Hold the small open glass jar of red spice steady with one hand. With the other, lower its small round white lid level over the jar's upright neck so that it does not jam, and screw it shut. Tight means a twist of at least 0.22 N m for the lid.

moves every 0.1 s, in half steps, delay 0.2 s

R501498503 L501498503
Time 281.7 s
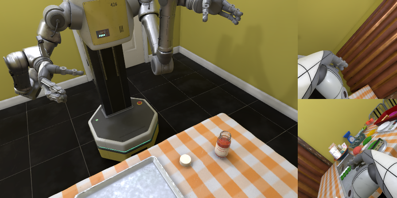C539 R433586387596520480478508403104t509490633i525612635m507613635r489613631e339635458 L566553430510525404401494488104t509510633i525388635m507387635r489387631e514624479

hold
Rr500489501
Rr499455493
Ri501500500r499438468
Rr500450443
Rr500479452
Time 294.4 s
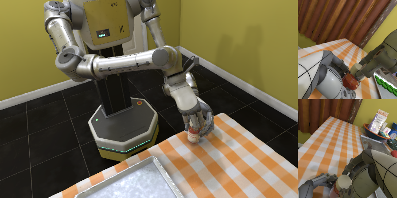C539 R536622370521598504511502401030t515526634i527573635m507571635r489547560e435576406 L538635371456538419412501548035t514475634i524424635m506423635r489426631e525642508

R501500506499592502500t502530490 Lt500460484
R501500506499574502500t502530490m500490496 Lt500460484r501506499
R501498503497552501500t502530490 Lt500460484m500514495
R499498502497536501500t501522495i498488497m500493498 Lt500460484
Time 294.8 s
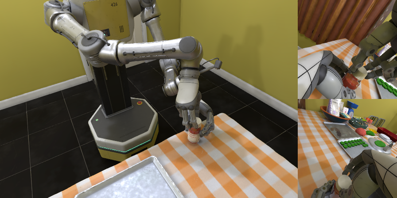C539 R536622370519598490446502416030t514525634i527572635m506571635r489547560e455568418 L538635371456538419412501548035t514475634i524423635m506423635r489426631e525642508

R495500504499522502500t500507499i499497499m500498499 Lt500461484
Rt500500499i500501500m500501500e530482539 Lt500461485
Rt500500499 Lt500461485
Ri500501500m500501500 Lt500461485
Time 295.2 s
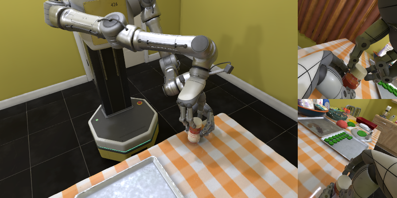C539 R537622370515598485425502434032t514524634i526573635m507571635r489547560e471559435 L538635371456538419412501548035t515474634i524423636m506423635r489426631e526642508

Rt500500501i500501500m500501500 Lt500461484
Rt500498500i500503500m500504500 Lt500460484
Rt499496500i500505500m500507500r500498504 Lt499460484
Rt500498500m500507501r500499505 Lt499460484
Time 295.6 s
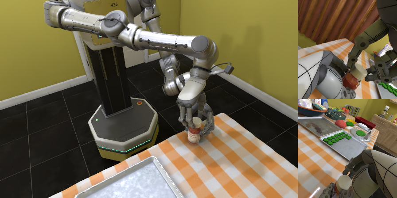C539 R537622370515598485424501435035t514522634i526575635m507573635r489547560e472559435 L538635371456538419412501548035t514475634i524423636m506423635r489426631e526642508

Rt500501500i499502500m500503501r500499506 Lt499460484i498525492
R494496501498496499500i499501500r500499506 Lt499460484
R496494499498484499500m500499500e461528450 Lt499460484
R491498499500472500500r500499504e441526433 Lt499460484
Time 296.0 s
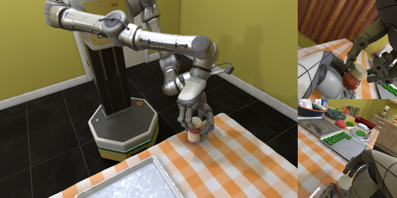C539 R537622370514598485424501435044t514520634i526579635m507581636r489545565e472559435 L538635371456538419412501548035t514475634i525424635m507423635r489426631e525642508

R491500499503456499500r500499502e431516426 Lt499460484
R494500498503432499500e410504415 Lt499460484
R493500496503414499500 Lt499460484
R493500496503406499500 Lt499460484
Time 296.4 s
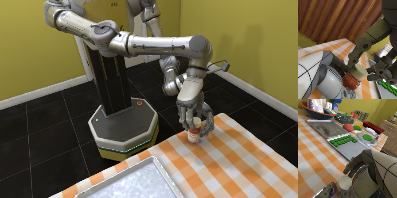C539 R537622370517598487438500422042t514521634i526580635m507580636r489544571e460564422 L538635371456538419412501548035t514475634i525424635m507423635r489426631e525642508

R496498495503406499500 Lt499460484
R499496494501406498500 Lt499460484
R501496496501406498500 Lt499460484
R502496494501404498500 Lt499460484r500507498
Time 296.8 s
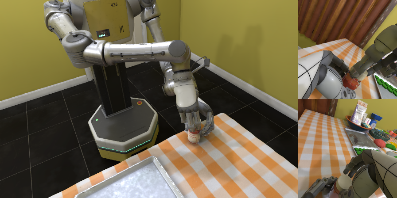C539 R536622370520598500497501400042t514521634i526580635m507580636r489544571e440566407 L538635371456538419412501548035t514475634i525424635m507423635r489426631e526642508

R503496492502412497500t500502500i500498500m500498500 Lt499460484
R503494492501428496500t500505499m500497499 Lt499460484
R503494495501448496500t500501500i500499500m500499500 Lt499460484r500506499
R501496498501474496500t500502500i500497500m500497500 Lt499460484
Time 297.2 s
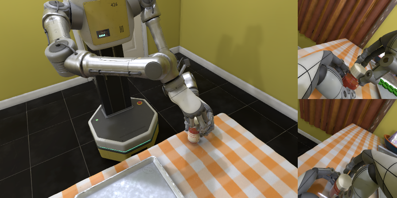C539 R536623370515598514559503419041t514522634i526579635m507579636r489544571e428570402 L538635371456538419412501548035t514475634i525424635m507423635r489426631e525642508

Rt500498500i500495500m500495500 Lt499460484
Rt500499500i500495500m500495500 Lt499460484
Ri500499500m500495500 Lt499460484
Ri500501500m500495500 Lt499460484
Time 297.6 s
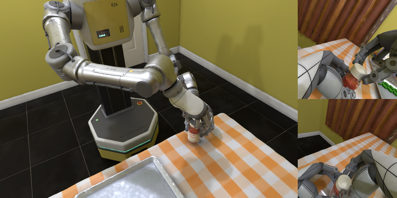C539 R536622369513598517576501435036t514523634i526576636m507575635r489544571e427574402 L538635371456538419412501548035t514475634i525424635m507423635r489426631e525642508

Rt500501500i500498500m500499500 Lt499460484
Rt501511499i499493499m500495498r500500499 Lt499460484
R499500502t501518497i499490498m500492497r500500497 Lt499460484
Rt501514497i499492498m500493497r500500497 Lt499460484
R499500502500508500500t501516496i499491497m499492497r500500497 Lt499460484
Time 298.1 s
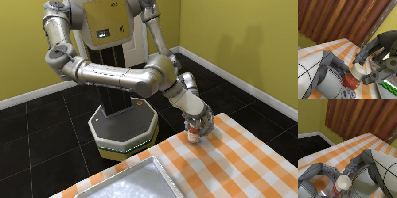C539 R537622369513598517576501435033t514523634i526574636m507571636r489544571e427574402 L537635371456538419412501548035t514475634i525424635m507423635r489426631e525642508

R498500503499526502500t501520495i498489497m499491496r500500497 Lt499460484r500507498
R497498505499548502500t501520495r500500497e507484500 Lt499460484
R496498507500572500500t501522494i498488497m500491496r500501497 Lt499460484
R496498507500588500500t502525493i499487496m500490496r500501497 Lt499460484r500506499
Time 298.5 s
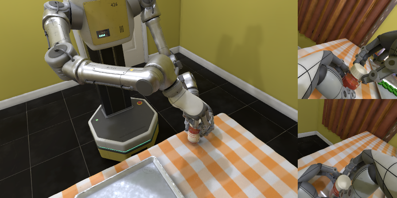C539 R536622369514598516571501429031t514525634i526573635m506570635r489544567e427572402 L537635371456538419412501548035t514475634i525424635m507423635r489426631e525642508

R497498508499594502500t502527492i498485496m500488495r500501497 Lt499460484
R500498507499594502500t502528492r500501497 Lt499460484
R500498507499594502500t502528492 Lt499460484
R500498507499594502500t502528492r500501499 Lt499460484
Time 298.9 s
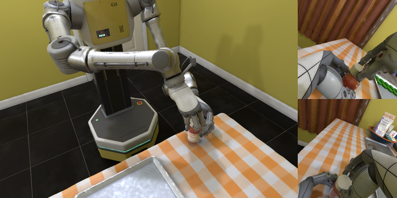C539 R536622370521598506521502402030t514525634i526573635m507570635r489545563e433567403 L538635371456538419412501548035t514475634i525424635m507423635r489426631e525642508

R503498507499594502500t502528491r500501499 Lt499461484
R503498507499586502500t502529491 Lt499461485r500507498
R500498507499562502500t502529491 Lt499461485i498525492
R499496504499540502500t502529491 Lt499461485
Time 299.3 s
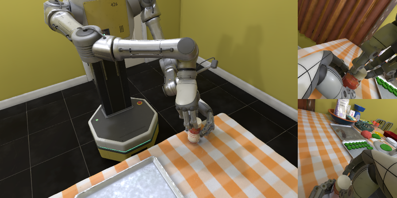C539 R536622370520598492455502411030t514524634i525573635m507570635r489546560e452563415 L538635371456538419412501548035t515474633i525423636m507423635r489426631e525642508

R499496502500530500500t501524493i499488496m500490496 Lt499461485r500506498
R497498505499520502500t500510498i500495499m500496499 Lt499461485
Rt500499500i499500500m500499500 Lt498461485
R493498503500502500500i499501500m500501500 Lt498461485
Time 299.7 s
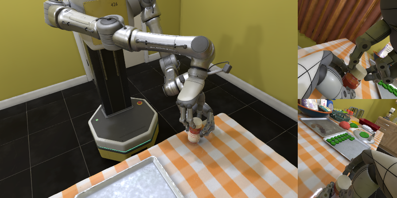C539 R537622370516598486427502431031t514525634i525573635m506570635r489546560e469560431 L538635371456538419412500548035t515474633i526423636m507423635r489426631e526641508

Lt498461485
R493498503t500501500i500501500m500501500 Lt499461485
Rt500499500i500502500m500502500 Lt499461485r500505499
Rt499496500i500505500m500506500r500499502 Lt499461485
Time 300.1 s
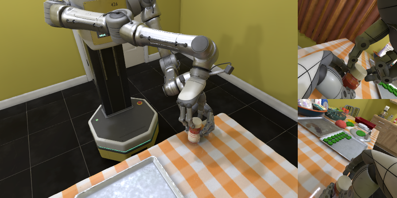C539 R537622370515598485424501435035t514522634i525574635m506572635r489546560e474558439 L538635371455538419412500548035t515474633i526423636m507423635r489426631e525642508

Rt500497500m500508500r500499506 Lt499461485
Rt500499500r500499506 Lt499461485r500506499
R493498503t500502500i501501500m500502500r500499506e494500491 Lt499461485
R497494501498490499500r500499505e465514448 Lt499461485
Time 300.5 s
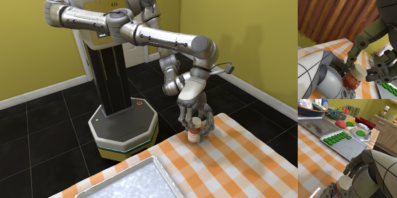C539 R537622370515598485424501434043t513519634i525579635m506578635r489545563e474558439 L538635371456538419412501548035t514475634i526424636m507423635r489425631e525642508

R493496500498478499500t500502500r500499504 Lt499461485
R484508502502470501500 Lt499461485
R488504500503456499500e428508424 Lt499461485
R496500499502432501500r500500501e409504419 Lt499461485
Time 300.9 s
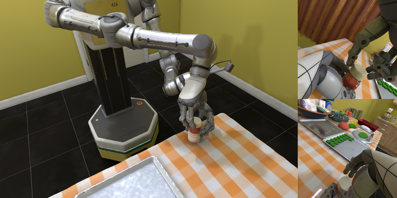C539 R537621370516598485429500429042t514521634i526580635m506580635r489544570e467560429 L538635371456538419412501548035t514475634i526424636m507423635r489425631e525642508

R492500497502412501500 Lt499461485
R493500496503406499500 Lt499461485
R494498494503406499500 Lt499461485
R498500496501406498500 Lt499461485
